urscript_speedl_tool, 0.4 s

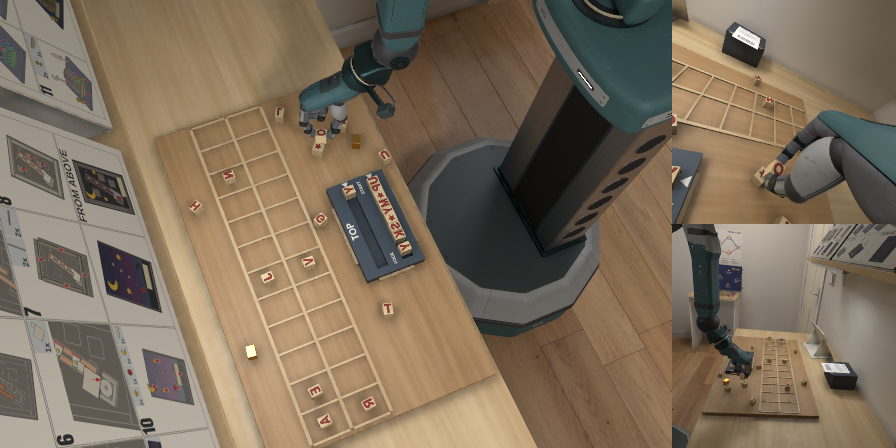R -1 1126 660, -1 99 -16, -100 0 6, 7, tips 16 31 124, 16 63 126, 7 44 70. Base. Camera 1206, 2 92 39, 100 -2 0

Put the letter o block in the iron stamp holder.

speedl(in_tool([0.190, -0.103, 0.033, 0.09, -0.17, -0.75]), a=5)
rq_move(255)
set_thumb([0.000, 0.000, 0.000])
set_index([0.000, 0.000, 0.000])
set_middle([0.000, 0.000, 0.000])
set_base([0.000, 0.000, 0.000])
